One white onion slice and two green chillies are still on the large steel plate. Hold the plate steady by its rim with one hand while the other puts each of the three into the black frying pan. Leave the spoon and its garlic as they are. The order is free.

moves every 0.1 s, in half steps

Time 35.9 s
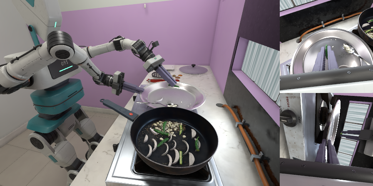C528 R498588423592527472526404492006e422518390 L537575412563566458445500417009e462535508

L483474459498514496500
L491488478
hold
hold
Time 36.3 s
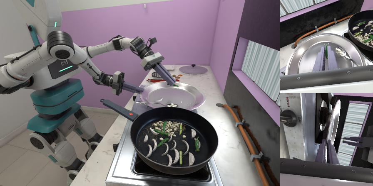C528 R498588423592527472526404492006e422518390 L535571406561564454439500420009e462534505

hold
hold
hold
hold
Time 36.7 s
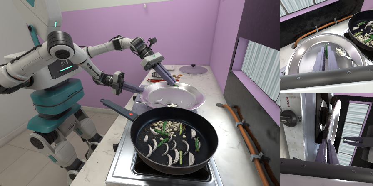C528 R498588423592527472526404492006e422518390 L535571406561564454440500420009e462534505

hold
hold
hold
hold
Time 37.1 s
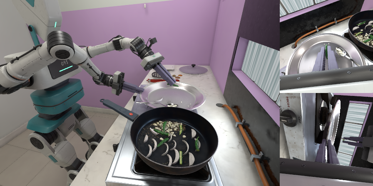C528 R498588423592527472526404492006e422518390 L535571406561564454440500420009e462534505

hold
hold
hold
hold
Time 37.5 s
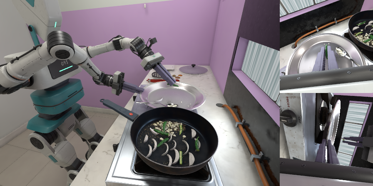C528 R498588423592527472526404492006e422518390 L535571406561564454440500420009e462534505

hold
hold
hold
hold
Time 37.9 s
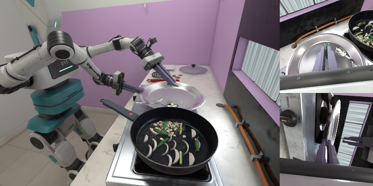C528 R498588423592527472526404492006e422518390 L535571406561564454440500420009e462534505

hold
hold
hold
hold
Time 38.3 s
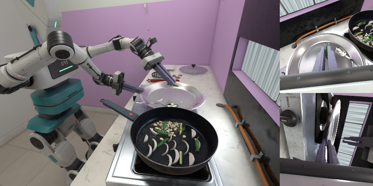C528 R498588423592527472526404492006e422518390 L535571406561564454440500420009e462534505

hold
hold
hold
hold
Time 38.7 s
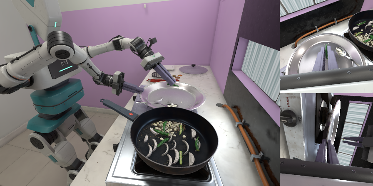C528 R498588423592527472526404492006e422518390 L535571406561564454440500420009e462534505

hold
hold
hold
hold
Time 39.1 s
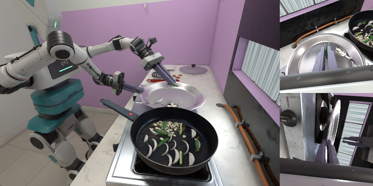C528 R498588423592527472526404492006e422518390 L535571406561564454440500420009e462534505

hold
hold
hold
hold
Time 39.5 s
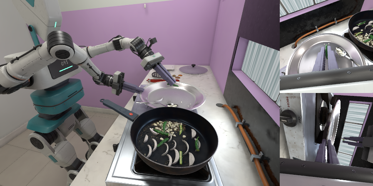C528 R498588423592527472526404492006e422518390 L535571406561564454440500420009e462534505

hold
hold
hold
hold
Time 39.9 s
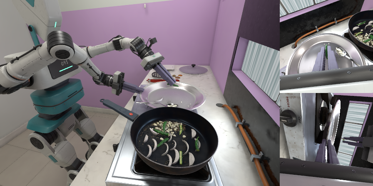C528 R498588423592527472526404492006e422518390 L535571406561564454440500420009e462534505

hold
hold
hold
hold
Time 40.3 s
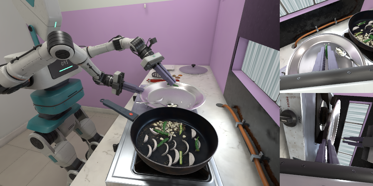C528 R498588423592527472526404492006e422518390 L535571406561564454440500420009e462534505

hold
hold
hold
hold
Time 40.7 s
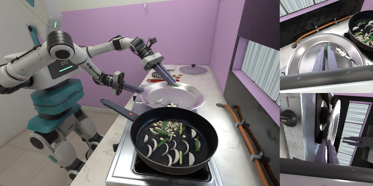C528 R498588423592527472526404492006e422518390 L535571406561564454440500420009e462534505

hold
hold
hold
hold
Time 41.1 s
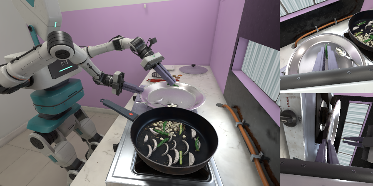C528 R498588423592527472526404492006e422518390 L535571406561564454440500420009e462534505

hold
hold
L490498480500504500500
L479500459500506500500
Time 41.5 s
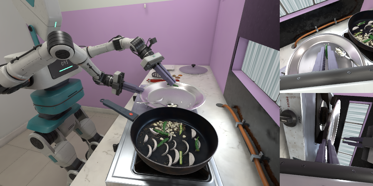C528 R498588423592527472526404492006e422518390 L534571404560564453439500421009e462534504

L469500435499508498500
L462500418499512498500e495496446
L458500411500514500500e491496439
L458500409499514498500e489500436
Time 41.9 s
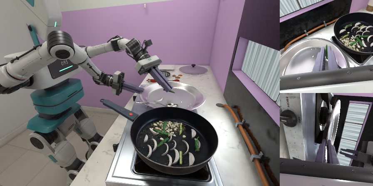C528 R498588423592527472526404492006e422518390 L526571388557564448432500426009e461533493

L455502408497514499500
L455502408499514498500
L457500408499514498500
L458504409498512501500
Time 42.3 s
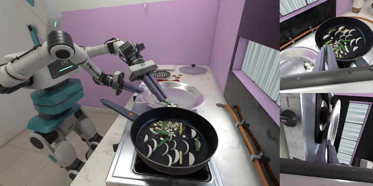C528 R498588423592527472526404492006e422518390 L517572367551563442425500434009e457535477

L466520421498510501500
L478536435499508498500
L494546458499506498500
L505550479
